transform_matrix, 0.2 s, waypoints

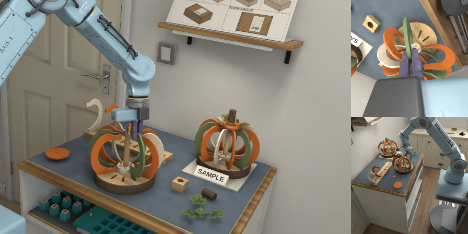R 544 -156 189, -9 -14 -99, -87 50 0, 5. Base. Camera -264 -664 610, 85 41 -34, 47 -87 12
matrix: -0.493 -0.866 -0.087 0.544 -0.854 0.500 -0.145 -0.156 0.169 0.003 -0.986 0.189; gripper: 0.005
base: 0.000 0.000 0.000

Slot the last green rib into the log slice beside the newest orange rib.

matrix: -0.492 -0.866 -0.088 0.544 -0.854 0.500 -0.145 -0.157 0.169 0.003 -0.986 0.180; gripper: 0.000
